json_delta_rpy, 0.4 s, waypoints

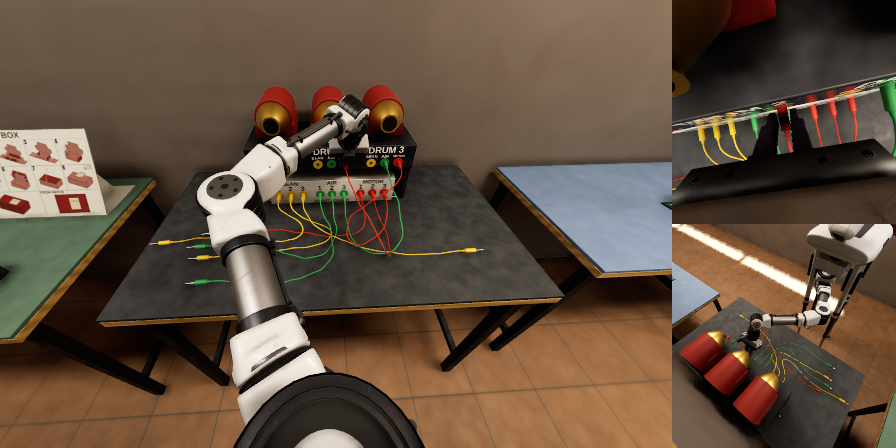R 953 -83 974, 48 0 -88, -1 -100 0, 18. Base. Head -4 44. Camera 252 -5 1377, 72 -5 -69, -6 -100 0

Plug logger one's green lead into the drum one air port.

{"arm": {"position": {"x": -1.9, "y": 0.5, "z": 2.9}, "rotation": {"roll": 0.0, "pitch": -0.3, "yaw": 0.5}, "grip": 0.25}}
